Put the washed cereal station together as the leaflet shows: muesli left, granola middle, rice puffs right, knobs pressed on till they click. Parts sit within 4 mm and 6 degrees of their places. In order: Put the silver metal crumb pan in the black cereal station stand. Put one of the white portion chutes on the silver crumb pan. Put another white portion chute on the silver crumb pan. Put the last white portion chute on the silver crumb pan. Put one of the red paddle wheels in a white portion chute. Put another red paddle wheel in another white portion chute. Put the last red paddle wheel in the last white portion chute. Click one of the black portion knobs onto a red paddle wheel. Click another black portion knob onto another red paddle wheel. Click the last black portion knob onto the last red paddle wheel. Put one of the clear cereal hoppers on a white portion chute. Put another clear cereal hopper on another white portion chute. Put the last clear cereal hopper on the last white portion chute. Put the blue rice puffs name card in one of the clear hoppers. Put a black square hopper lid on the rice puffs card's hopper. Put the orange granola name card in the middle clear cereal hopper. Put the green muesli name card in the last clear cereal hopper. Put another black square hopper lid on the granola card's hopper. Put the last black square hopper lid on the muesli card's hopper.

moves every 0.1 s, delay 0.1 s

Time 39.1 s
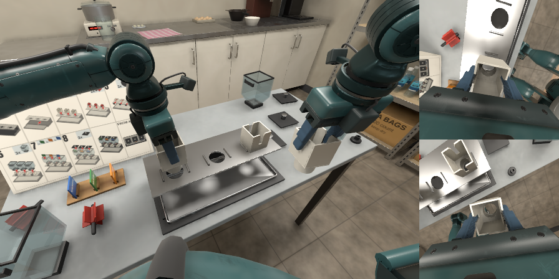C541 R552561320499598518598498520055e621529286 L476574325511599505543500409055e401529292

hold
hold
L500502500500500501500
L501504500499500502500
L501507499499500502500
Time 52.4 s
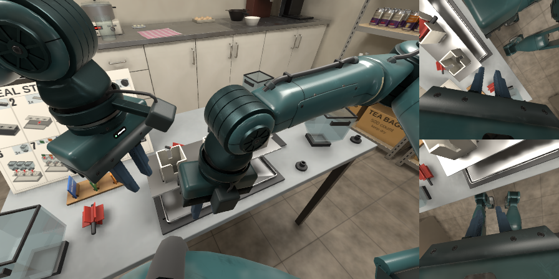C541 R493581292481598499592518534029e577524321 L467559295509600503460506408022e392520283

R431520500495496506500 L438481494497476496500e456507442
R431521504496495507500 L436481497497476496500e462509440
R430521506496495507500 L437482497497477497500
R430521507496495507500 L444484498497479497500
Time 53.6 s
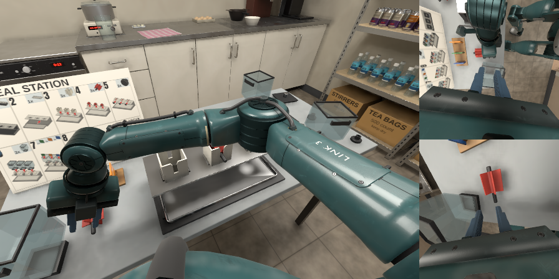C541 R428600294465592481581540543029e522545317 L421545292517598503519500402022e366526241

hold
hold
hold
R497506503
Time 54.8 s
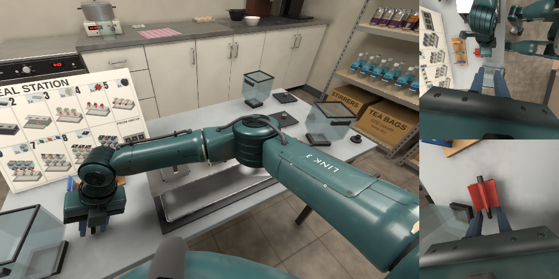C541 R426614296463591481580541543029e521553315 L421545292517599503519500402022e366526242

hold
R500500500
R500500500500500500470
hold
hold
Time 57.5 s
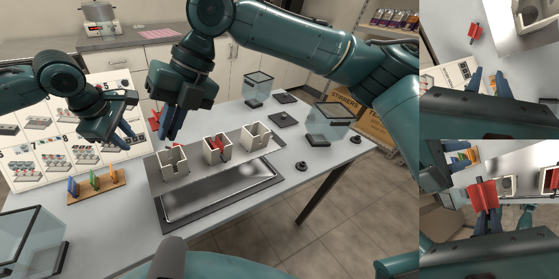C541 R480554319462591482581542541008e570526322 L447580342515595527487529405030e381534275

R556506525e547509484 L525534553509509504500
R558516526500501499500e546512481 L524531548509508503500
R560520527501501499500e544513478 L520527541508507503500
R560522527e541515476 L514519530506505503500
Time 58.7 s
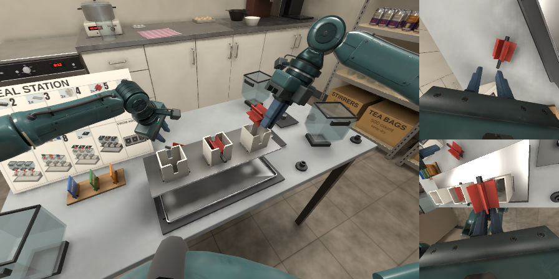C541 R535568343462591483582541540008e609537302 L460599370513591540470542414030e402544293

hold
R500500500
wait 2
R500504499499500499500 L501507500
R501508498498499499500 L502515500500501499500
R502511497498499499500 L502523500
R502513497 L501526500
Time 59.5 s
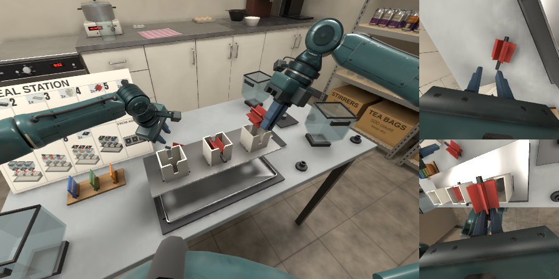C541 R535570343463591482582541540008e609537302 L461602370514591540470542415030e402546293

R501515498 L502526500
R500516500 L501522500
R500517500 L500517500
R500518500 L499511500500500500470
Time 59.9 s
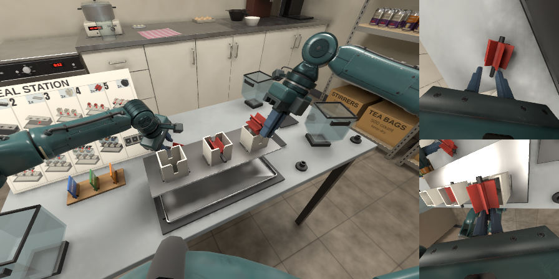C541 R536576342464591481582541540008e609539302 L461612370514591540469542415030e404551292

R500520500
R501521501 L500501500
R501517501
R500510500 L500500500
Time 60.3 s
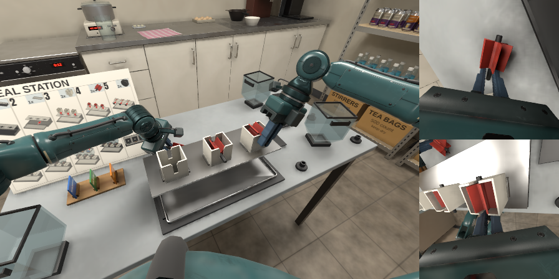C541 R536584342464591481582541540008e610542301 L461615370514591540469542415011e404553292

R500504500
R501501500500500499500
hold
hold
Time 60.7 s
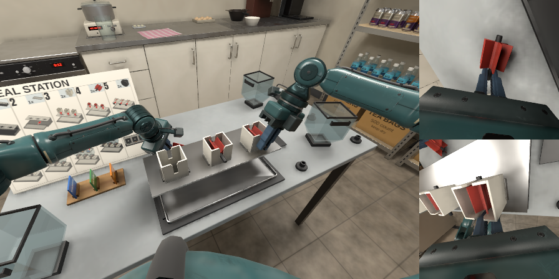C541 R536587342464591481582541540008e610543301 L461615370515591540469542415008e404553292

R500500500499500500513 L500496500
L500490500500499500500
R500499500500500500500 L500480499499496499500
R500498500 L500471498496491498500
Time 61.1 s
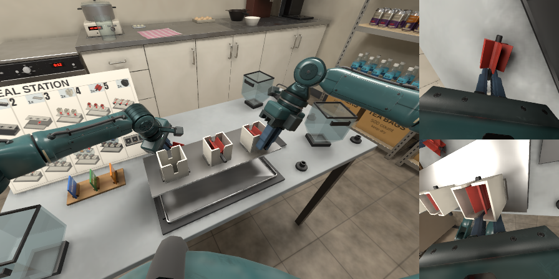C541 R536587342464591480582541540019e610543301 L461614370514591540470542415008e404552292

R500495500 L501460495493483497500
R500493500 L502453493491476496500e507474508
R501486500 L502448491489469496500e512470510
R504480501500500499500 L501446491488464497500e517468511
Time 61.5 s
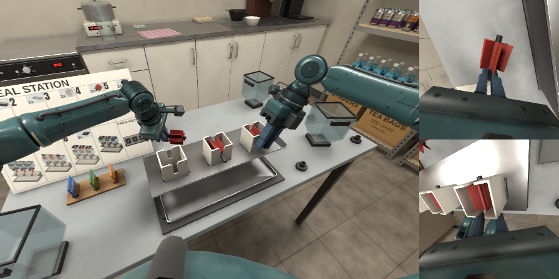C541 R536585342464591480582541540021e610543301 L461598368509593534492535407008e404545294

R515478503501500497500 L501446489488461498500e519468509
R526481505503500495510 L503447487490459499500e523467509
R541488507504500493500e512490488 L506455481492459501500
R552497510505500490500 L509463474493459503500
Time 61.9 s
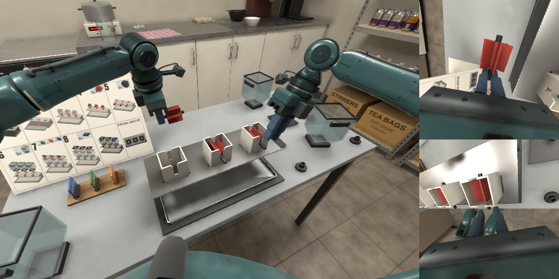C541 R542577344468593482583537541022e611539300 L462576364497598521545520413008e412531298

R555506511506500489500 L513475464494459504500
R550520510506500488500 L517488456495460505500e511477499
R543534509506500488500 L520495451497460506500e511463495
R535543507506500488500 L522498447498459508500e516458493
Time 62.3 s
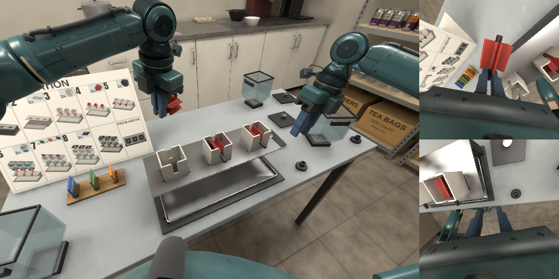C541 R563579348482598490588521543031e617537293 L467564349483598506585518451008e419521299

R527547505506500489500 L522503445499459510500e520462492
R520543505505500490500 L521506448500460511500e522472494
R514533503504500493500 L519510454502464510500e521484498
R509521502503500496500 L515512462502470510500
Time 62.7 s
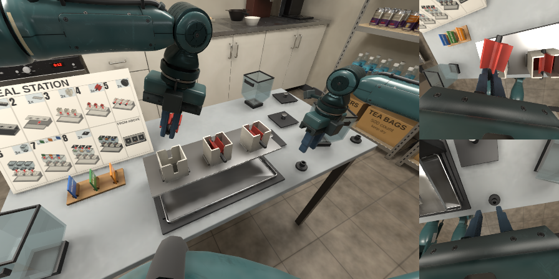C541 R576597350498600498589503545031e619540289 L476564327469595491595532505008e426506296

R504510501 L510512474502478507500
L506510484501486505500
L503506493501493502500
L501503498500498501500
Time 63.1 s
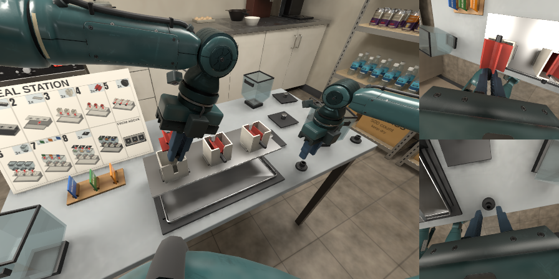C541 R578603351501600500589499545031e620542289 L480569315462591483583541537008e432505297

R500499500
L500500500
hold
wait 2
R500508500500501499500 L498502501
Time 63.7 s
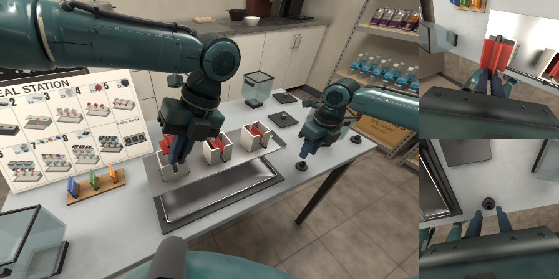C541 R578603351501600500589499545031e620542288 L480569314462591482582542538008e433505297

R500516499 L496504501499500501500
R500524498 L495507501498500501500
R500526498499500500500 L497510501498500501500
R500521499 L498513501
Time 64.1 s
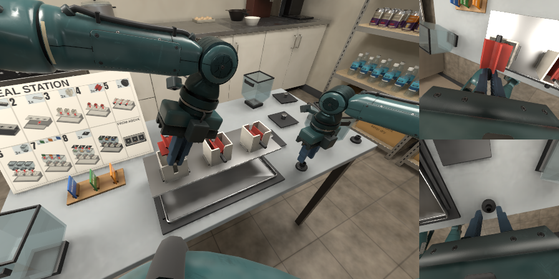C541 R578609351502600500590498544031e619543289 L479571315461590480582543538008e432506297

R500514500500500500482 L499515501
R500506500 L500517500
L500519499
L500521500
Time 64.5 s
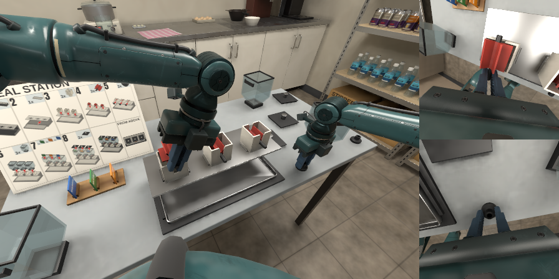C541 R578615350502600500590498544021e619545290 L479577315461590480582544537008e432509299

L500521500e503508503
L501517500
R501501500500500500496 L501509500
L500504501
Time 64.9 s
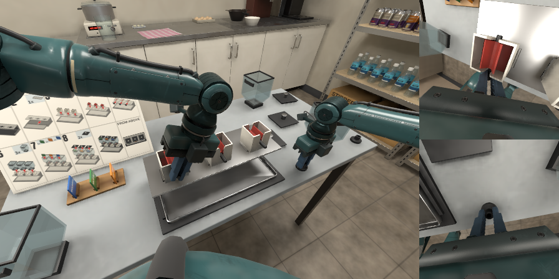C541 R578615350502600500590499544017e619545289 L479585315461590480582544537008e433513300

hold
R500501500 L500500500
hold
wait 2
R500497500 L500499500500500500513
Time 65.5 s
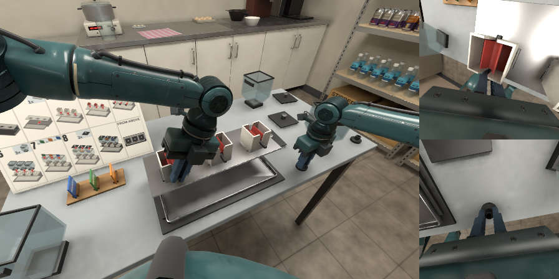C541 R578615350502600500590499544017e619545289 L479586315461590480582544537008e433513300

R499491500
R496479500499500502500 L500498500
R492468499497499504500 L500498500
R486456497494498507500 L500496500
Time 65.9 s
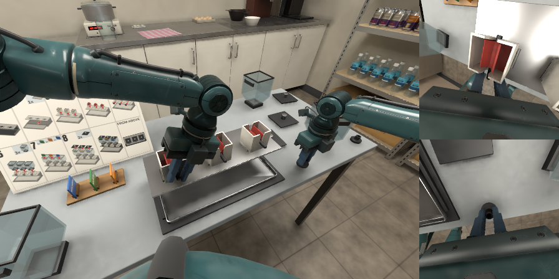C541 R577609350500600499590501544017e619544289 L479586315461590480582544537021e433513300

R480447496491497510500e495488509 L500493500
R474440495489496512500e492486513 L500484501500501499500
R471437494489496514500e489486517 L501476502501503496500
R470437494488495516500 L502469503503508491500
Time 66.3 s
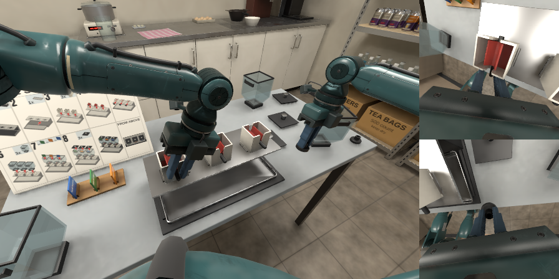C541 R568586348486598486586519547017e617540292 L479581315462590480583543537021e433512299

R469438494488495516500 L503466504505514485540
R463445493488496516500 L504466507509522479500
R456456492489496516500 L505468510513528476500
R448471491489497516500 L506469510516531476500e453496480
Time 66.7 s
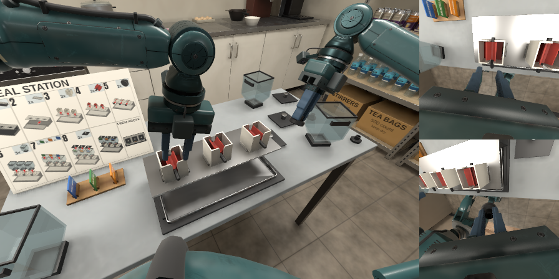C541 R554562346466588468576546546017e611535300 L480567317482598497597518517036e422505295

R440482491489497517500 L507467511519533476500
R434491490489497517500e478507519 L506466511523533478500
R432496490489497517500 L505468511526531481500
R431498490490498517500 L505472512529529483500
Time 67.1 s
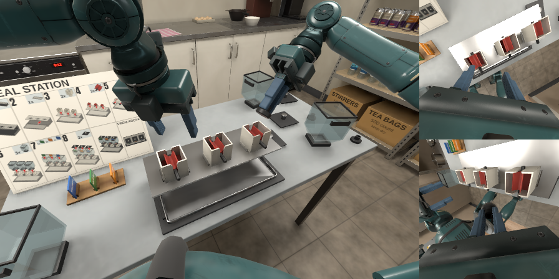C541 R528555341448572453560569540017e602536309 L483553322521594526595487470061e402506286

R432498491490498517500 L505480514531527485500
R439498492491498515500e471514515 L504491514530523488500
R448499493493499513500 L502499513527519491500
R464499495495500509500 L502503510521513494500
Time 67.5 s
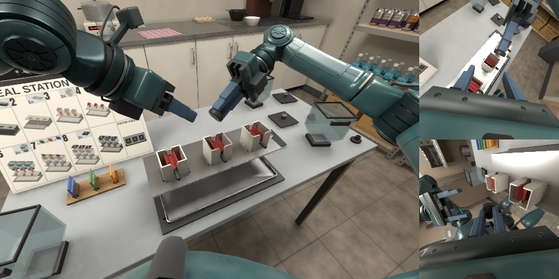C541 R500554337436551442541586531017e589543316 L485547328553570548573491433061e387517278

R477499497497500506500 L501504507514507496500
R489500499499500503500 L501504504506503498500
R496500500 L500502502502501499500
hold
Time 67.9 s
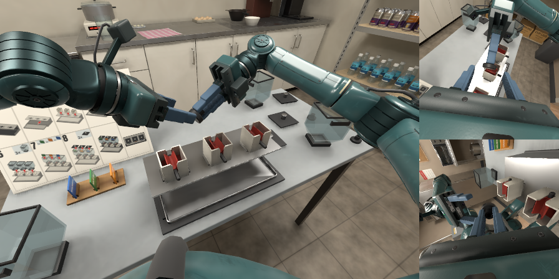C541 R491554336433544440534590528017e583546319 L485548330561558553566500425061e382525274

hold
hold
L503503502
L507507505e505498506
L511512508500501500500e508502510
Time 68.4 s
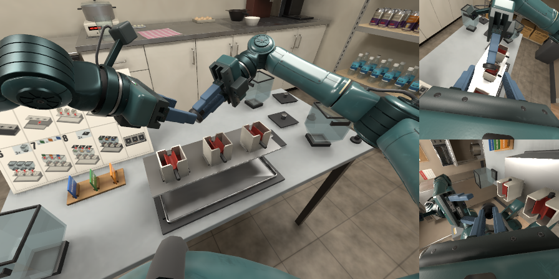C541 R492554336433544440534590528017e583546319 L486549331561558554566500425061e382525275

L513514511500501500500e510506513
L514515511e511507514
L513513511
L509509508
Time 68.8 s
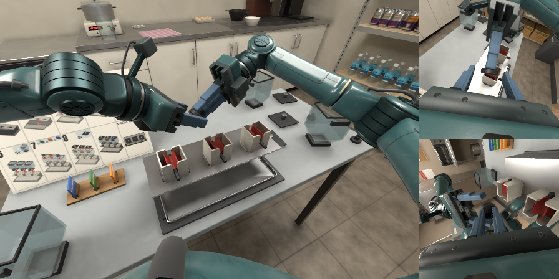C541 R492554336433544440534590528017e583546319 L492555335562558553565500424061e386527280

L506506505
hold
hold
hold
